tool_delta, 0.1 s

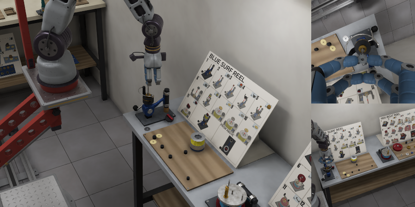R -4 932 1474, 0 100 0, -14 0 99, 14, tips 18 -15 131, 18 15 131, -18 5 130, -18 -6 130. Base. Camera 1105, 1 58 82, 100 -1 0

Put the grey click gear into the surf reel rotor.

R500500502500500500487t500507496i500489494m500492495r500508495
